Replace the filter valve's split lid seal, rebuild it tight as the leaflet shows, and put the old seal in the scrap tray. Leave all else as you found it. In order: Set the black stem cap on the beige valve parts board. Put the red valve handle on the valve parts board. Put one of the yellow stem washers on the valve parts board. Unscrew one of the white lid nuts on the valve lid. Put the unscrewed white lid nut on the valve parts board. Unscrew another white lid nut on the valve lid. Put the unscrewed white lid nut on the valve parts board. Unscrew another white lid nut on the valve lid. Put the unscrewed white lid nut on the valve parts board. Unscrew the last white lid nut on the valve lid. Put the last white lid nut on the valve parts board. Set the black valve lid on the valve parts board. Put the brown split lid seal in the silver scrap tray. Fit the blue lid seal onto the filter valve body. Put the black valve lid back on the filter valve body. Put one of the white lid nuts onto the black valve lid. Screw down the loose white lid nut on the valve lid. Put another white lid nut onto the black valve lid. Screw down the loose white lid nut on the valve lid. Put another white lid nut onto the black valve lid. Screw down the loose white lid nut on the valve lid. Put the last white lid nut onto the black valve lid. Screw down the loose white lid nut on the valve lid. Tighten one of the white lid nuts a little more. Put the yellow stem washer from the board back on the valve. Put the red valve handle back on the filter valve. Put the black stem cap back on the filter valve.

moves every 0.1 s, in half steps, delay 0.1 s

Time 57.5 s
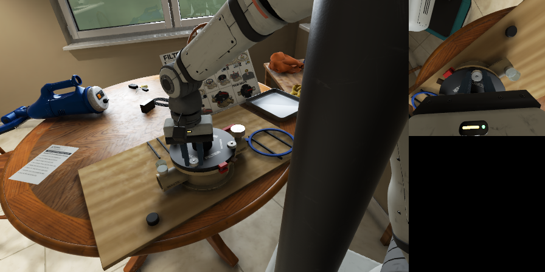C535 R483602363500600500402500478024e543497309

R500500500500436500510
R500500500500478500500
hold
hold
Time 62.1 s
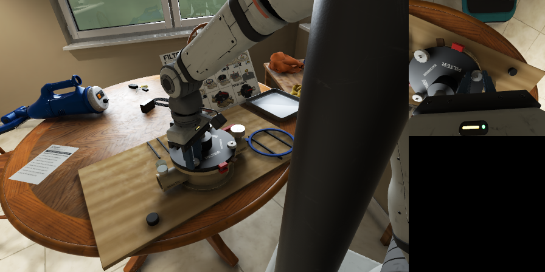C535 R483602363500600500470500404025e543497309

R500498500500396500500
R500498500500396500500
R500498500501396502500
R500498500501396502500
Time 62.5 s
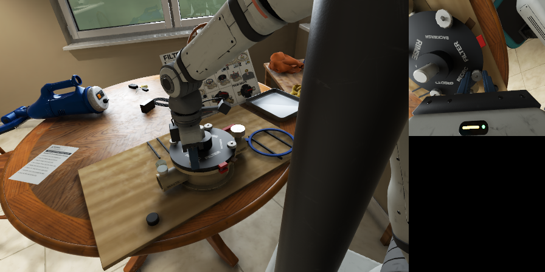C535 R483602363500600500538500407025e543497309

R500498500500396500500
R500498500501396502500
R500498500501396502500
R500498500503396501500
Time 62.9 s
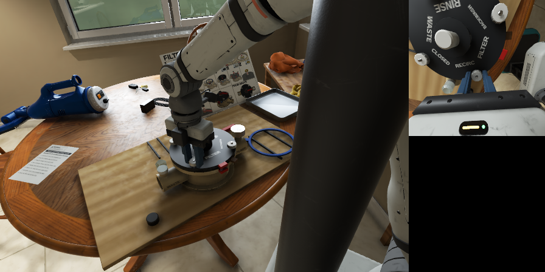C535 R483602363500600499592500461025e543497309

R500498500503396501500
R500498500501396502500
R500498500501398502500
R500500500501398502500
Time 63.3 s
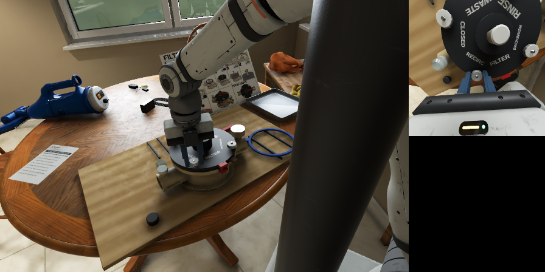C535 R483602363501600500593500538025e542497309

R502498499501396502500
R502498499501396502500
R502498499500396500500
R502498499500396500500
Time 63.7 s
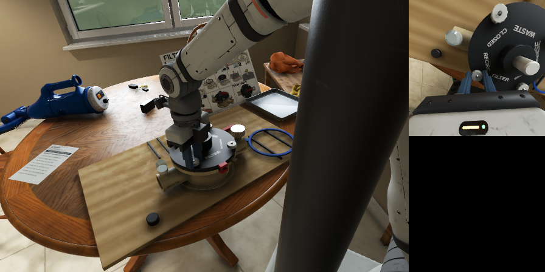C535 R483602363500600500539500592025e543497309

R502498499500396500500
R502498499500396500500
R500500500500396500500
R500500500500404500500
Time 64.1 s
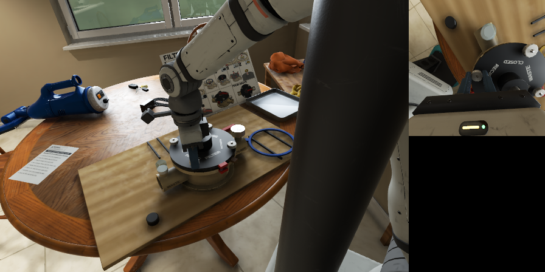C535 R483601363500600500462500593025e543497309

R500496500500440500500
R500492500
R500494500501496502500
hold
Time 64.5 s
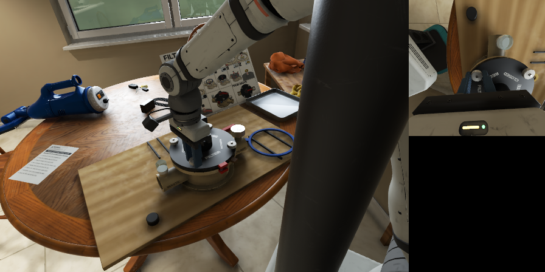C535 R483600363500600500439500579025e543497309

hold
hold
R500484500
R499466498500502500500
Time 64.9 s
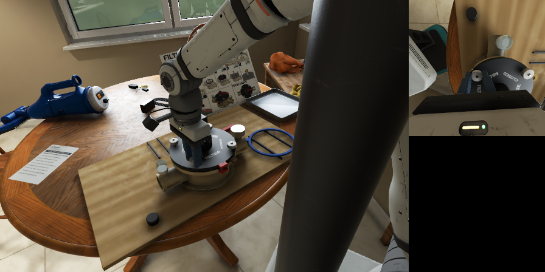C535 R483599363500600500439500579025e544497308

R490448494500508500500
R475444488499514498500
R456468478499524498500
R437500468500532500500
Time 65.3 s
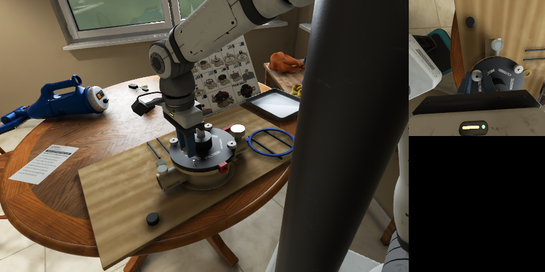C535 R478589360500600500448500585025e544496306

R431520464500536500500
R431526464498536501500
R434532465498536501500
R436536466500538500500
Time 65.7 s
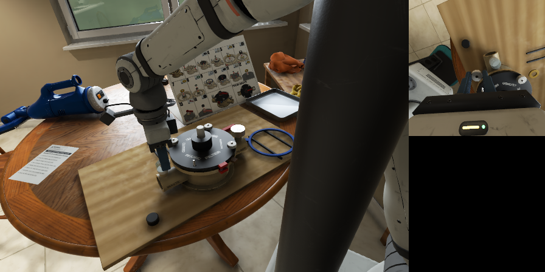C535 R463595352501600500473500596025e534499307

R439540467500538500500
R440544469499536503500
R443548469499536503500
R446552472500536500500
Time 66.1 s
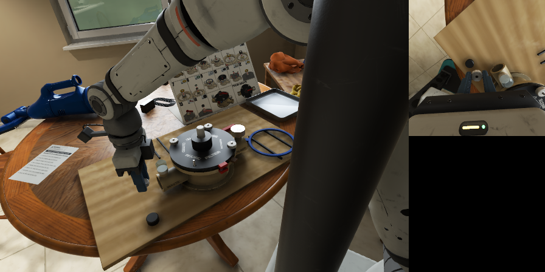C535 R450605345500600500501500600025e524504308

R452558474500536500500
R458564477500536500500
R471568484500536500500
R481568490499532503500
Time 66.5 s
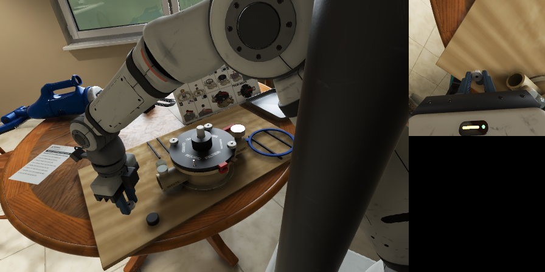C535 R441618340501600500528499596025e513511309

R491556496499524503500
R499538498500512500500
R502518499500504500500
hold
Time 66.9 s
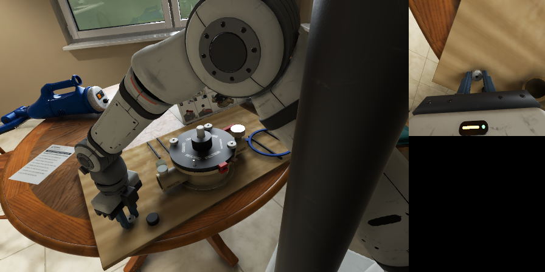C535 R440627340500600500539500592025e509515311

hold
R500502500
R500502500500500500514
R500502500500500500511
hold
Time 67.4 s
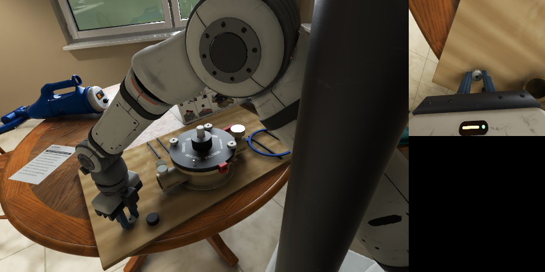C535 R440628340500600500539500592038e509515311

hold
hold
hold
R501476502500512500507
R502452504500524500500
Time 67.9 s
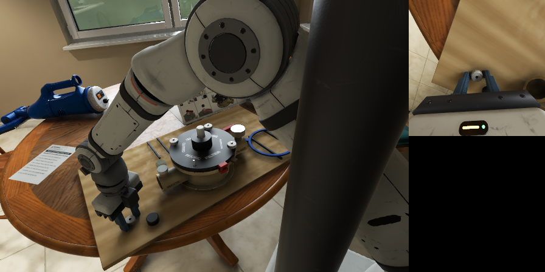C535 R440627340500600500540500591036e510514310

R507438510500532500500
R514438517499534498500
R520440525499536498500
R526442531500536500500
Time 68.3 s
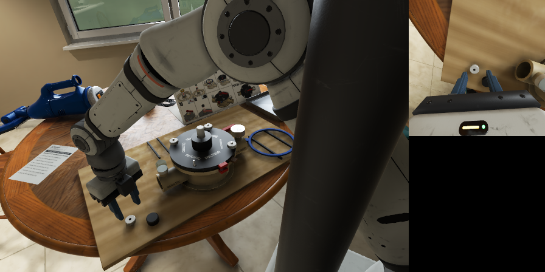C535 R442612343500600500564500577043e516509310

R531446536500536500500
R532452539500536500500
R534456543500536500500
R535458545500536500500
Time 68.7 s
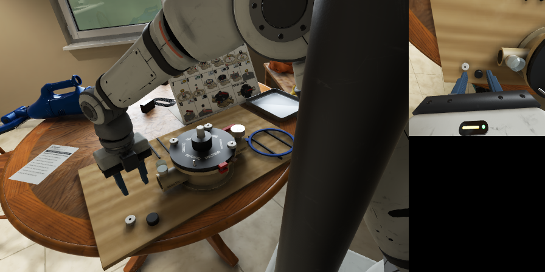C535 R449601352500600500583500556043e523505311

R538460545499536498500
R538464545499536498500
R537466548500534500500
R540468549502534499500
